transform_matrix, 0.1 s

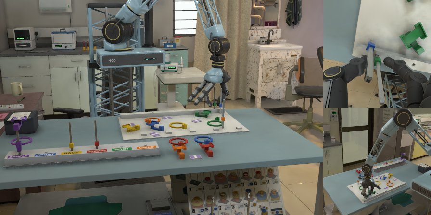R 473 401 59, 0 -5 -100, 13 -99 5, 27, tips 0 -26 176, 30 124 158, 0 24 178, -30 125 157. Base. Camera 2092 -330 524, -93 26 -27, 27 96 -1
matrix: 0.991 0.134 0.004 0.473 0.134 -0.990 -0.054 0.401 -0.003 0.054 -0.999 0.059; gripper: 0.027; thumb: 0.000 -0.026 0.176; index: 0.030 0.124 0.158; middle: 0.000 0.024 0.178; ring: -0.030 0.125 0.157
base: 0.000 0.000 0.000

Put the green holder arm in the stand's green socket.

matrix: 0.991 0.134 0.005 0.472 0.134 -0.990 -0.054 0.401 -0.002 0.054 -0.999 0.058; gripper: 0.024; thumb: 0.000 -0.023 0.176; index: 0.030 0.124 0.157; middle: 0.000 0.022 0.178; ring: -0.030 0.124 0.156
